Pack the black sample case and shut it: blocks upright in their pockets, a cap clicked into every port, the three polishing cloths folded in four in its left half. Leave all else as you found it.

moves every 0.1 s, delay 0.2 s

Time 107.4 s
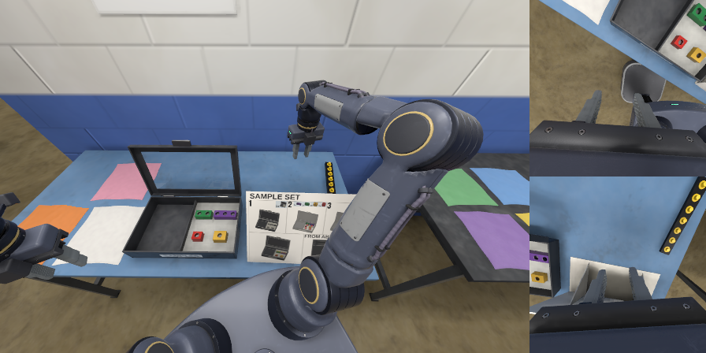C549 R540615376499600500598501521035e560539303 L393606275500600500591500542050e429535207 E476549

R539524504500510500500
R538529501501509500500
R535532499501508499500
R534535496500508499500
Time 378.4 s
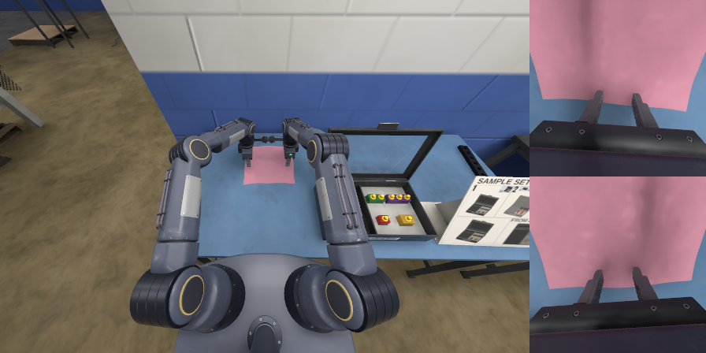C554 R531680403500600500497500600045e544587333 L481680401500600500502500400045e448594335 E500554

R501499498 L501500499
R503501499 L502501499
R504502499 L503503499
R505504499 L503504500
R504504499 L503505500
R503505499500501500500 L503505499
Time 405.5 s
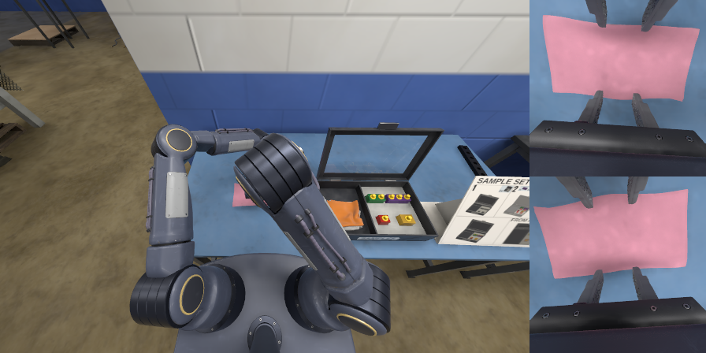C554 R497676342501599515600500498045e503554290 L497676367500599485400500501045e443583331 E500554

R500510500 L500510498
R500508500 L501508499
R500506499 L501506499
R501504499 L500504499
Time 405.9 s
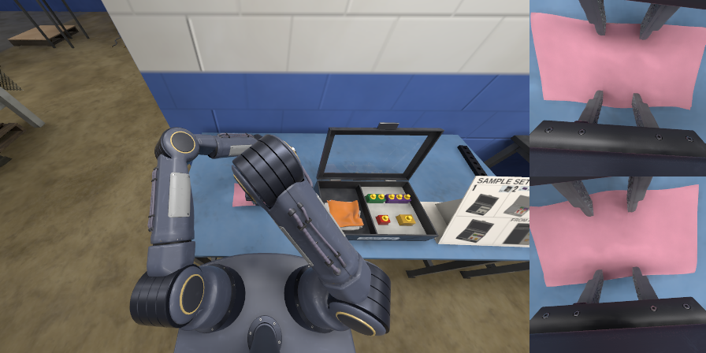C554 R496681342501599515600500498045e502557293 L497682366500599484400500502045e443585332 E500554

R501502500501500500500 L500502499
hold
hold
hold
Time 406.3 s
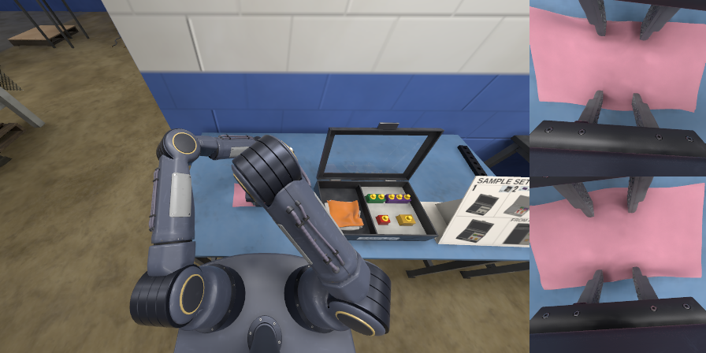C554 R496683342501599516600500498045e502558293 L497683366500599485400500501045e443586333 E500554

hold
hold
R501500499
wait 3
R501500499 L500500499
R501501499 L500502499
R500502500 L501503498
R500502500 L501503498
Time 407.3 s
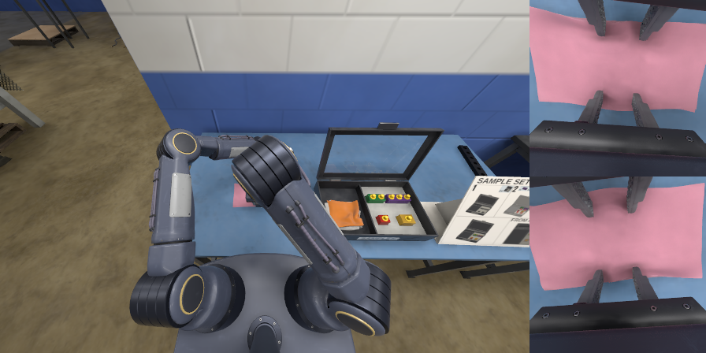C554 R497684342501599516600500498045e502558294 L497684366500599485400500502045e443586333 E500554

hold
R501502499
hold
hold
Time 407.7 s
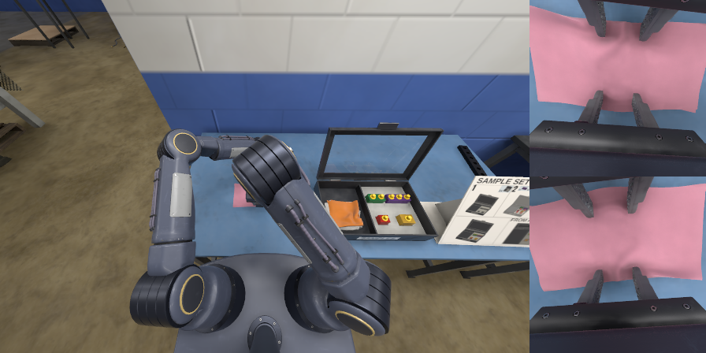C554 R497684343500599516600500498045e502558295 L497684366500599485400500501045e444586333 E500554

R500501499500500500493 L500503498499501500493
L500502498
L500502498500500500500
R500502499500500500504 L500502498500500500504
hold
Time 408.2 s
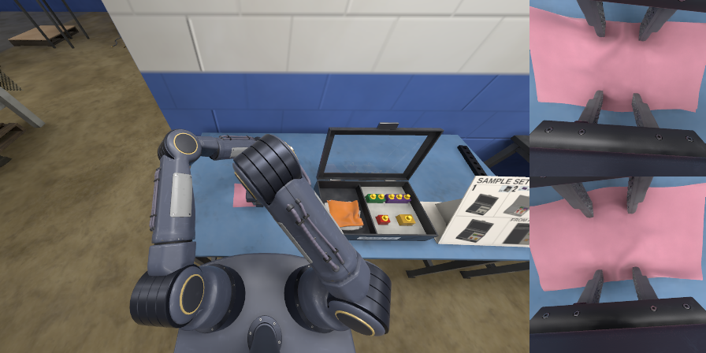C554 R496684343500599516600500498045e502558295 L497684366500599485400500502045e444587333 E500554

R501501499 L501502499
R501501499500500500496 L501502499500500500496
hold
R500502499500500500495 L500502498500500500495
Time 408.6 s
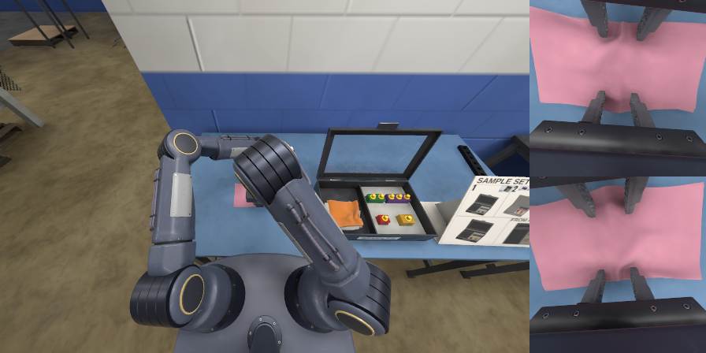C554 R497684343500599516600500498039e502558295 L497684366500599485400500502039e444587333 E500554

hold
hold
R501501499
R501501499500499500495 L501503499499500500494
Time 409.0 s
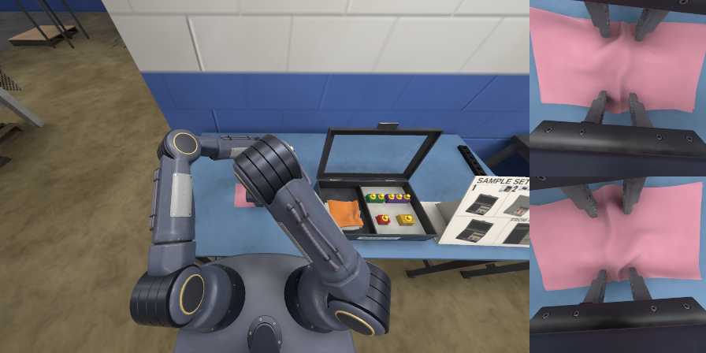C554 R496684343500599516600500498034e502558295 L497684366500599485400500502034e444586333 E500554

R501502499
R500502499 L500502498500500500500
L500502498
R500502499500500499494 L500502499500500500496
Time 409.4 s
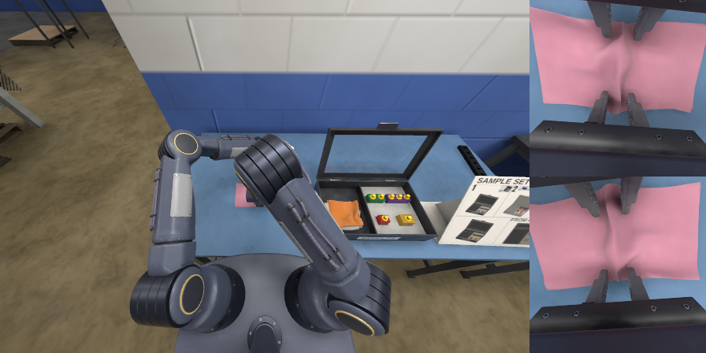C554 R497684343500599515600500498030e503558295 L497684366500599485400500502029e444587333 E500554

hold
hold
R501501499
R501502499500500500495 L500503498500500500494
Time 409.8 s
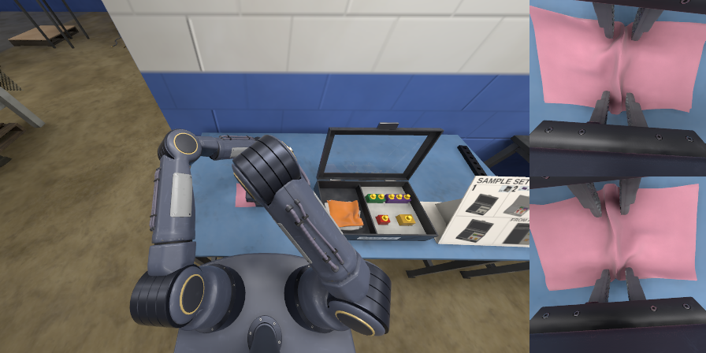C554 R496684343501599515600500498024e502558295 L497684366500599485400500502025e444587333 E500554

hold
L500502498
hold
R501501499500500500495 L501502498499500500495
hold
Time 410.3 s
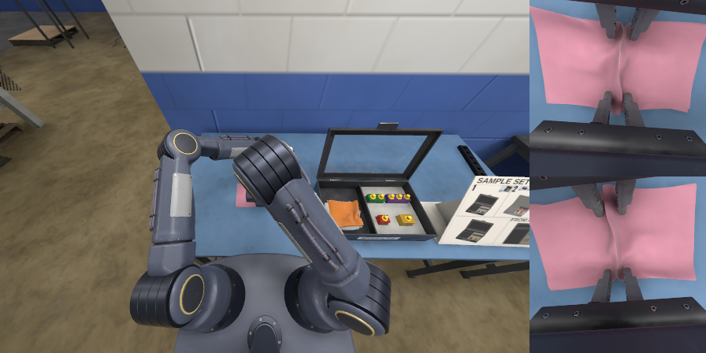C554 R496684343500599515600500498019e502558295 L497684366500599485400500502019e444586333 E500554

L501503498500500500500
R500502499
R500502499500500500495 L500502499500500500495
hold
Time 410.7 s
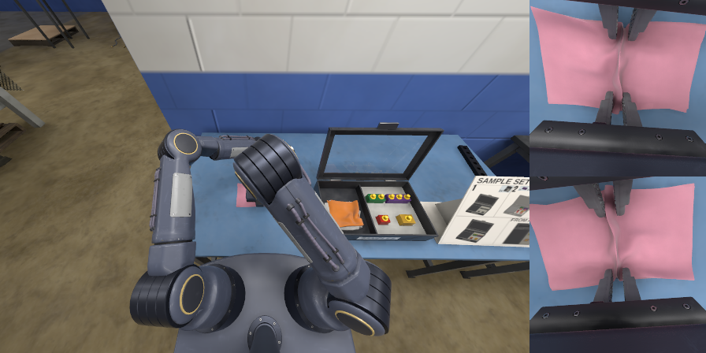C554 R497684343500599515600500498015e502558295 L497684366500599485400500502014e444586333 E500554

R501502498
L501503498
R501502499500500500497 L501503498500500500496
R501502499500500500497
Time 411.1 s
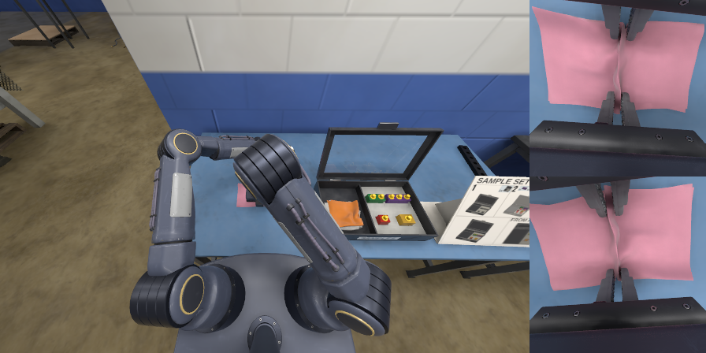C554 R496684343500599516600500498010e502558295 L497684366500599485400500502011e444587333 E500554

L500502499
hold
hold
L501503498
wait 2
